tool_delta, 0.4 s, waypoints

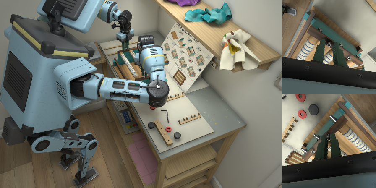R 45 829 980, 0 100 0, -98 0 19, 9. L -77 840 1252, 0 100 0, 67 0 74, 20. Base. Camera 992, 2 71 70, 100 -3 0

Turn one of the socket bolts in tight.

R500500511500500500491 B500500500
